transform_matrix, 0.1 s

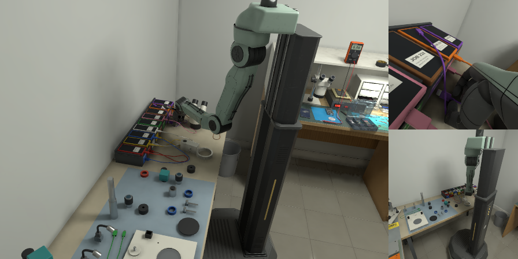R 356 -519 757, 20 -5 -98, -23 -97 1, 5, tips 22 39 128, 24 74 130, 8 52 89, -13 48 80. Base. Camera 406 1177 1745, -9 -85 -52, -100 7 6
matrix: 0.953 -0.226 0.203 0.356 -0.220 -0.974 -0.053 -0.519 0.209 0.006 -0.978 0.757; gripper: 0.005; thumb: 0.022 0.039 0.128; index: 0.024 0.074 0.130; middle: 0.008 0.052 0.089; ring: -0.013 0.048 0.080
base: 0.000 0.000 0.000

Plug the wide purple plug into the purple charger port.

matrix: 0.953 -0.226 0.202 0.356 -0.220 -0.974 -0.052 -0.519 0.209 0.005 -0.978 0.756; gripper: 0.003; thumb: 0.022 0.041 0.129; index: 0.024 0.072 0.131; middle: 0.008 0.053 0.089; ring: -0.013 0.048 0.079
